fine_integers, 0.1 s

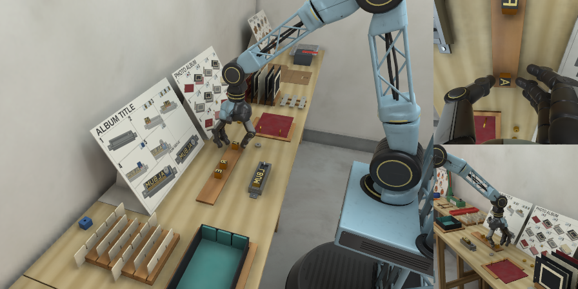R 596 -5 43, -1 0 -100, 100 9 -1, 41, tips 0 -33 176, 30 51 178, 0 31 178, -30 51 178. Base. Camera 208 931 681, 38 -75 -54, -90 -44 0
59633,-507,4335,-21104,-23200,51,4069,0,-3326,17600,3034,5073,17796,0,3073,17797,-3034,5073,17796,0,0,0

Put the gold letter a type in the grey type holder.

59637,-513,4322,-21109,-23199,45,2885,0,-2226,17600,3034,5085,17775,0,2173,17797,-3034,5085,17775,-10,0,-1
